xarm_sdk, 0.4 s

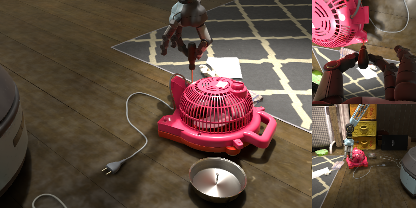R 824 267 211, 14 4 -99, -71 71 -7, 19, tips 0 -24 175, 30 94 176, 0 18 176, -30 94 176. Camera 544 -824 707, 12 84 -53, 99 -14 1
arm.set_servo_cartesian([824.0, 267.0, 211.3, -175.8, 7.6, -134.5])
arm.set_gripper_position(105)
arm.move_thumb(0.0, -24.2, 175.0)
arm.move_index(30.3, 94.0, 176.2)
arm.move_middle(0.0, 17.9, 176.4)
arm.move_ring(-30.3, 94.0, 176.2)

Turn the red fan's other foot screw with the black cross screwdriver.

arm.set_servo_cartesian([823.5, 262.3, 207.2, -176.4, 5.4, -98.5])
arm.set_gripper_position(24)
arm.move_thumb(0.0, -10.5, 170.4)
arm.move_middle(0.0, -4.1, 167.8)
